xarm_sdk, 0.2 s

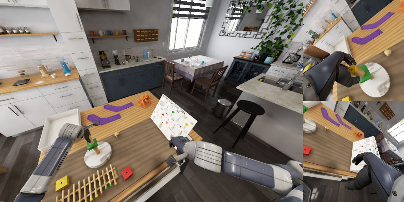R 363 -121 1192, 0 0 -100, 97 26 0, 70, tips 15 5 125, 24 90 126, 6 89 125, -10 40 66, -22 39 60. L 498 413 1114, 0 -1 -100, -81 -58 0, 38, tips 15 -20 125, 24 -73 125, 6 -73 125, -10 -39 65, -21 -39 59. Base. Head 0 37. Camera 119 1 1706, 80 0 -61, 0 -100 0
right.set_servo_cartesian([363.4, -120.9, 1191.8, -179.9, 0.1, 105.1])
right.set_gripper_position(616)
right.move_thumb(15.2, 4.6, 124.8)
right.move_index(23.5, 89.6, 125.5)
right.move_middle(5.9, 88.8, 125.3)
right.move_ring(-9.9, 40.2, 66.3)
right.move_little(-21.7, 39.2, 59.8)
left.set_servo_cartesian([497.8, 412.7, 1113.7, 179.9, -0.6, -54.5])
left.set_gripper_position(332)
left.move_thumb(15.4, -20.2, 124.6)
left.move_index(23.7, -72.8, 125.2)
left.move_middle(6.0, -72.6, 125.1)
left.move_ring(-10.0, -39.4, 65.4)
left.move_little(-21.1, -39.2, 59.3)
base.move(0.0, 0.0, 0.0)
head.move(0.0, 37.2)

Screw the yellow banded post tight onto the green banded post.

right.set_servo_cartesian([363.9, -121.3, 1191.5, -179.9, 0.0, 105.1])
right.set_gripper_position(615)
right.move_thumb(15.2, 5.2, 124.8)
right.move_index(23.5, 90.1, 124.9)
right.move_middle(5.8, 88.3, 125.4)
right.move_ring(-10.0, 40.3, 65.8)
right.move_little(-21.0, 39.2, 59.9)
left.set_servo_cartesian([497.9, 413.1, 1112.9, 179.9, 0.2, -27.0])
left.set_gripper_position(331)
left.move_thumb(15.3, -19.9, 124.6)
left.move_index(23.7, -72.9, 125.1)
left.move_middle(6.0, -72.3, 125.0)
left.move_ring(-10.1, -40.4, 65.4)
left.move_little(-21.4, -39.4, 59.0)
base.move(0.0, -0.1, 0.0)
